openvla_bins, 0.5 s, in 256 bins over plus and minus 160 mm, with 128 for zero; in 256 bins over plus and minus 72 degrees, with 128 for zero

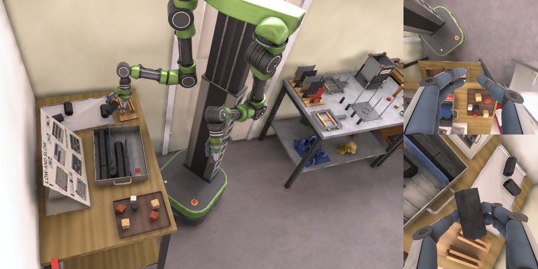R -500 -157 1797, -62 61 49, -74 -67 -11, 36, tips 0 -26 145, 12 26 147, -12 29 147. L 44 108 1534, -16 64 75, 26 76 -59, 21, tips 0 20 146, 12 -18 146, -12 -19 147. Base. Camera 1484, 16 -64 -76

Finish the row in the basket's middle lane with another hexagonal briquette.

151 194 102 135 99 94 44 128 128 128 128 128 128 128 128 128 128 128 128 128 128 128 42 128 128 128 128 128 128 128 128 128 128 128 128
